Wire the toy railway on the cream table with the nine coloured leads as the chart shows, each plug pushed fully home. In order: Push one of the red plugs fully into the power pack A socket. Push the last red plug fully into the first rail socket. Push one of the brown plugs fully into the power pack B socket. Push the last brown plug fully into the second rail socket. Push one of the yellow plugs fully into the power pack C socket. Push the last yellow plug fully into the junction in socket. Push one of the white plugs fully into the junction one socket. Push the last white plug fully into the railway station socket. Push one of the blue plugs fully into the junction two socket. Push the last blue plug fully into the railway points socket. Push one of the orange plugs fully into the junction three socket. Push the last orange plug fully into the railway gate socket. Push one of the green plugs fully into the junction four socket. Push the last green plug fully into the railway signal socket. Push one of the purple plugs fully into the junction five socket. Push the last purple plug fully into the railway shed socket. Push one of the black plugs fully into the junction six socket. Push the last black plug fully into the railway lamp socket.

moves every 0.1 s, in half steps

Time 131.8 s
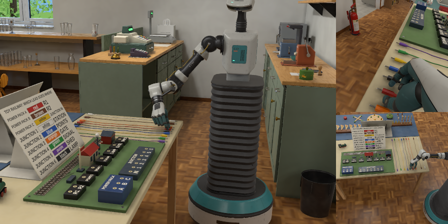C516 R504665757541591492481500402011t515529625i515565625m506543574r490540567l479539560e513628861

R502500501
R504502501
hold
R502500501
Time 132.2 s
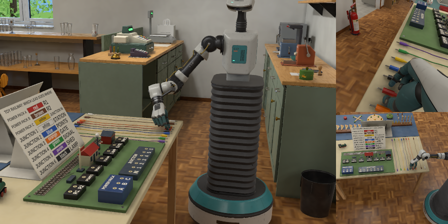C516 R504666757541591492481500402011t515529625i515565625m506543574r490540567l479539560e513628861

R502500501
R502500501
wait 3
R502498501
R502500501
hold
R504502501
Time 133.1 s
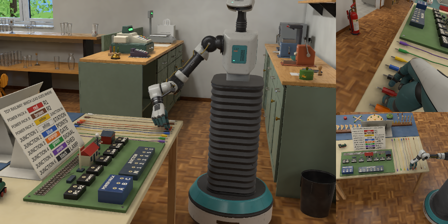C516 R504666757541591492481500402011t516529625i515565625m506543574r490540567l479539560e514628861

Rt499499499
R504500501
hold
Rt499500500
Rt499501500i500498499r500500499l500500499
Rt500506499i501494498m500500497r500500497l500500497
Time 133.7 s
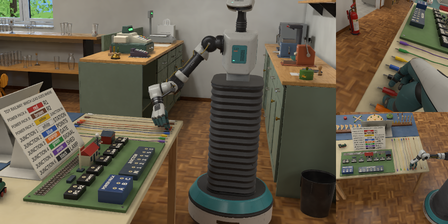C516 R504667757541591492481500402010t515528624i516563625m506543574r490540566l479539559e514628861

hold
Rm500500497r500500497l501500497
Ri500499500m500500497r500500497l501501497
R502498501t499495502i499506502m500500502r500500502l500500502
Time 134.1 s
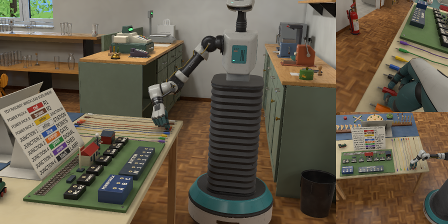C516 R504667757541591492481500402003t516533623i516559623m506544570r490540562l479540556e514628861

R502500501t499494502m500500502r500500502l500499503
Rt499493502m500500503
Rt498492502m500500502r500500502l500500502
Ri499502501
Rt498492501
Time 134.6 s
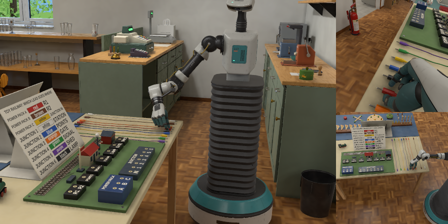C516 R504666757541591491481500402009t516530624i515565626m506543574r490540566l479539560e514628861

R503500503
Rt498493501
Rt498495501i500500499
hold
Rt497496501
Rt497496500
Rt499505500i500497501
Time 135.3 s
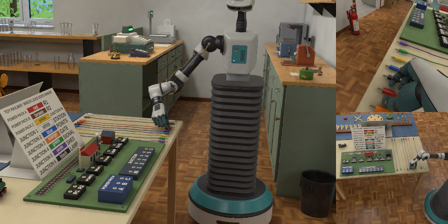C516 R504666757541591492481500402012t515527625i515565625m506544575r490540566l479539560e514628861

Rt499506500
R501500503i500496500
Rt500508499i501493500
Rt499508499
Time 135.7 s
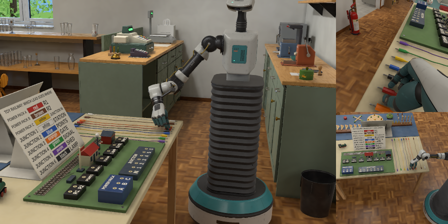C516 R504666757541591492481500402006t516531625i515560626m506544574r490540566l479539560e513628861

Rt499508499i501494500
Rt498502499
Rt499505498i501493498m500500499r500500499l500500499
R502498501t499508497i501491496m500500497r500500497l501500497
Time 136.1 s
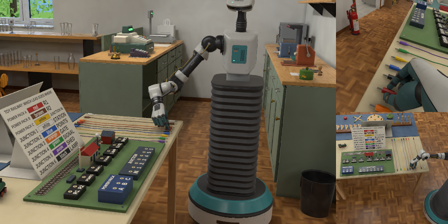C516 R504666757541591492481500402001t516534625i516557626m506543574r490540566l478539560e513628861

Ri501492497
R502498501t500509498i501492498m500500497r500500497l501501497
Rt500507498i501494498m500500497r500500497l500500497
Rt500506499i501495499m500500497l500500498
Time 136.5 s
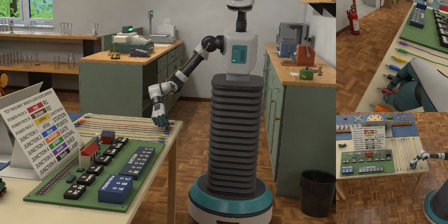C516 R504666757541591492481500402000t516535625i516556626m506544570r490540562l479540556e513628861

Ri501494498m500500497r500501498l500501498
Rt500507498i501493498
R513498499t500508497i501492497m500500498r499501498
R534498496t500509497i501491497m500501498l500501499
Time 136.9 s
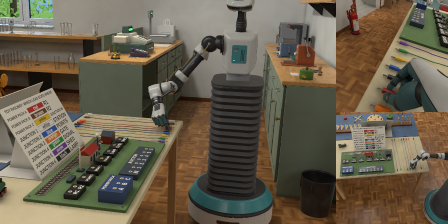C516 R504666757541591492481500402000t516535625i516556626m506544567r490541560l479541554e514629861

R550496492m500501498r500501498
R555496491t500508498i501493498l500500499
R541496494t501507498r500501499
R520496497t501506498i501494498m500499500r500500501l500499500
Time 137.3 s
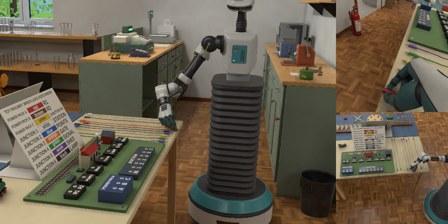C516 R513666755541591492481500402001t516535624i516556626m506545566r490542558l478541553e520633860

Rt501506499m500499501l501499501
Rm500499502
Ri501495498r500500501l501500501
Rt500503499i500497499m500500501
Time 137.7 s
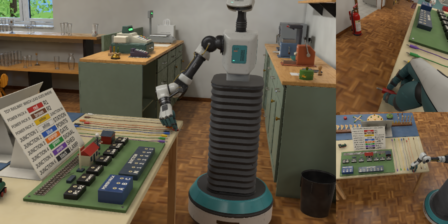C516 R514666755541591492481500402000t516535625i516556626m507544567r490541559l479540554e521634859

Rt500500499i500499500m500500499r500500499l500500499
R502494501t500498500i500502500r500500499
Rt500496500i500504500
R501486503t500495500i499507500m500500501r500500502l500500502
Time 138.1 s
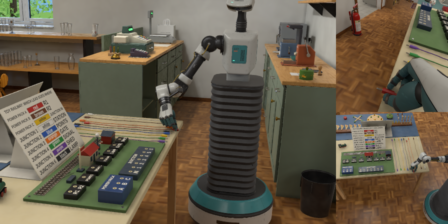C516 R514666755541591492481500402004t516532625i516558626m507544567r490541559l479540553e521633859

R501472503t499497500i499506500m500499503r500499504
R490456498t499499500m500498504r500499504
R474446494500498500500m500499504r500499504l500500502
R458446492
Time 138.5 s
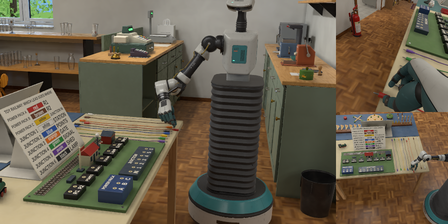C516 R511659755541591492481500402009t515529625i515564626m507542571r490540563l478540556e516630859

R452454492m500500502r500500502l500500502
R456462492t500499500i500501500m500501502r500500502l500500502
R464468493
R478478496
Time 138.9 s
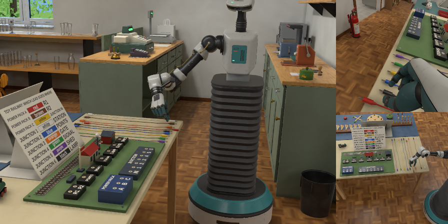C516 R502651753542591492481500402010t515529625i515565626m507543573r490540566l478540558e509624856

Rm499501501l501499502
hold
R502496501m500500501
hold
Rt500499500i499502500
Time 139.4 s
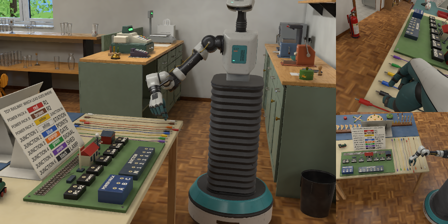C516 R501650752541591492481500402011t515529625i515565626m506543575r491540566l479539560e508623855

Rt500491501i499512501
Rt500476502i499525501
Rt501469500i500531499
Rt500469497i501527497
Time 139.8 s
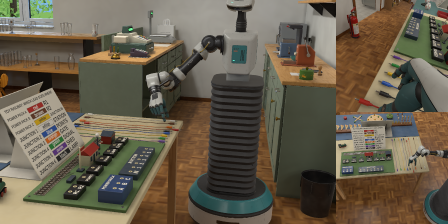C516 R501650752541591492481500402052t515502626i514594626m506543575r491540566l479539560e508623855

Ri501516496
hold
Rt500497499
hold
Rt500501500i500502499
R504498501
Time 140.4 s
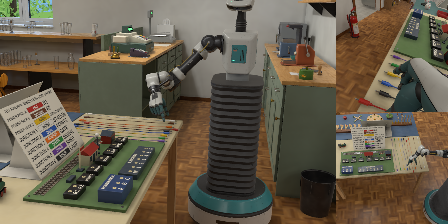C516 R501650752541591492481500402069t515488623i515601625m506543575r491540566l479539560e508623855

R507502503t500505501i500499500
R511504504500498500500t500504501i500501500
R514506503t500507501i500501500
R514508503i500500499
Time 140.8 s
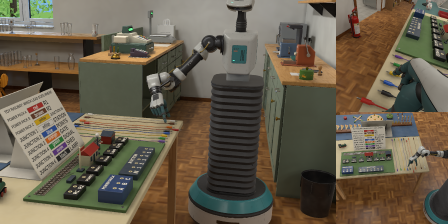C516 R502652753542591493482500402063t515494624i515599626m506543575r491540566l479539560e509624856

R514510503t500506500
R514510503t500504500i500497499
R514508503t500505500i500496500
R513508505t500505499i500495500
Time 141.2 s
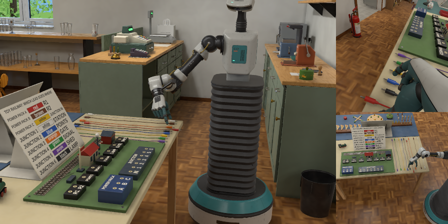C516 R505654753542591493482500402054t515500624i515595625m506543575r491540566l479539560e511626857

R515508506t500504498i500494499
R516510504500498500500t500506493i500495497
R516508504i500494492
R514510503t500503494i500496492
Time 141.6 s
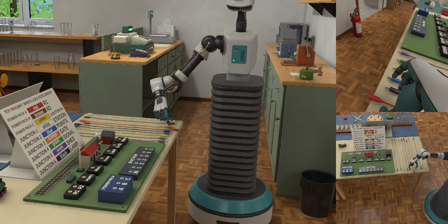C516 R507657754542591493483500401042t515508619i515586622m506543575r491540566l479539560e513627857

R514508503t500505491i500494489
R514508503t500506491
R516508504t500506492i500496493
R515510506t501505496i501496496
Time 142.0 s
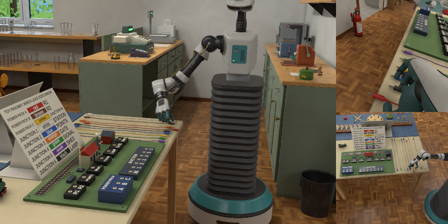C516 R510659754542591493483500401032t515514609i515580610m506543575r491540566l479539560e515629858

R513510505500498500500t501505497i501492497
R514510503t501504499i501496499
R515508501t501505500i501495500
R514508503i500495500
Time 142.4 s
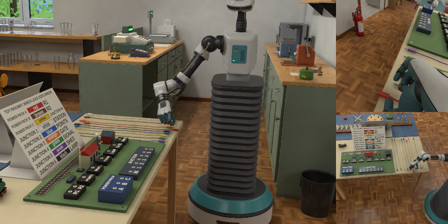C516 R512662755542591493484500401024t516519606i517574608m506543575r491540566l479539560e517631858

R514508503t500506500i500495500
R513520505t501508500i501495500
R511530504i501495500
R507538503t500497499i501497499m500500499r500500499l500500499
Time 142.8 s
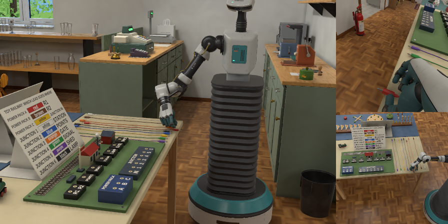C516 R514666755542591493484500401012t518528607i518567608m506543575r491540566l479539560e520633859

R504532501t500497500i500498500r499500500
R502520501t500501500
Rt500503500
Rt499500500i500499500m500500501
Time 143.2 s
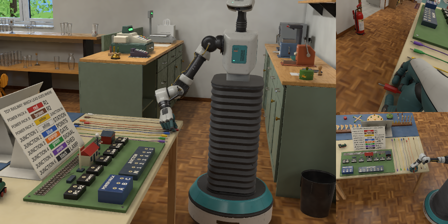C516 R515671755542590493484500401013t518527606i518565608m506543574r490540566l479539559e522634859

Rt499502499i500496499m500500499r500500499
Rt500504499i501495498m500500497r500500497l501500497
R502500501i501495498
Rt500504499i501496499m500500497r500500497
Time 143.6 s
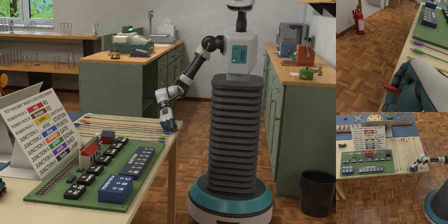C516 R514671755542591493484500401007t518530605i518560606m507543571r490540564l479539557e522634859

Rm500500497r500500497l501500497
R502496501t499503500i500498500m500500497
R502496501t500503500i500497500m500500497r500500497l500500498
Rt500503500m500500497r500501497l500500498
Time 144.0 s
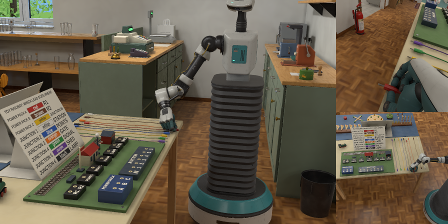C516 R514671755542591493484500401002t518533605i519557606m507543568r490539561l479539554e522635859

Rt500503500i500497500m500500497l500501498
Rt500503499i501496499m500500497r500501498
Rt500503499m500501498r500501498l500501499
Rt500502499i501497499r500501499l500501499
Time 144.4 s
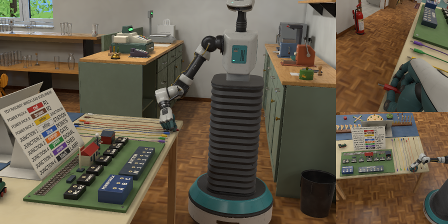C516 R514671755542591493484500401001t518535605i519557607m507544564r490541558l479540552e522634859

Rt500501500i500498500m500501501r500502500l500501501
Rm500500503r500501502l500500502
R502480501t500503499i500496498
R502456501t500507497i501492496m500500501r500500501
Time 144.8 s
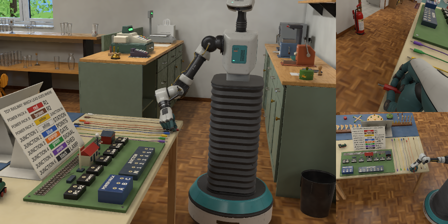C516 R514671755542591493484500401001t518534606i519557607m507544566r490542559l478541553e522634859

R495426502495494502500m500500499r500501499l500501499
R486402503492488505500m500501498r500501498l500501498
R476390508486480508500t501508497i502492496m500501498r499501498
R471388508483474511500m500501498r499500498
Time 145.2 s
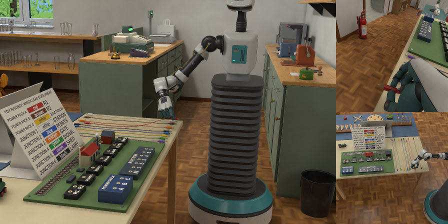C516 R511653756539591491492494401001t518535606i519556607m507545564r490543557l478542552e511626861

R466386510480470512500t501509496i502491495
R465386508479468511500t501511495i501490494l500500499
R464384510479468511500t501512493i501488492r500501499
R464386510479470511500t501514492i502487491
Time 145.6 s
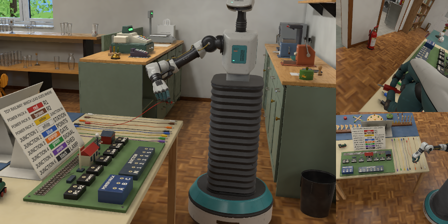C516 R504631757534593486514481403001t518535606i519556608m507545563r489543556l478542551e495606865

R464384510478470513500t502515491i503485490
R467386509479470511500t502516490i503484489
R466386510479468511500t502516491
R466386510479468511500i503485490
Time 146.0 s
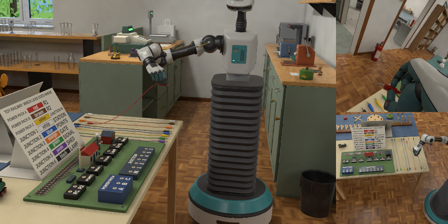C516 R496608759529593479537469412000t518535606i519556608m507545563r490543556l478542551e487588866

R466388510480470512500t501515492m500500499
R469388509481472510500t501516491i503484489
R475388510484476509500
R481390510489480506500
